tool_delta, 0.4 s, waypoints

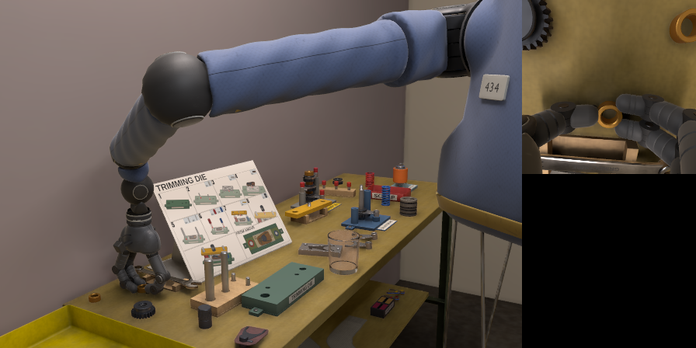R -309 571 1263, -3 100 2, -86 -3 51, 17, tips 0 -22 157, 15 17 160, -15 18 160. Base. Camera 573, -1 22 98, 100 3 0

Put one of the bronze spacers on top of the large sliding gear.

R482498352475497507485t500506498i500494497m500493497 B500500500
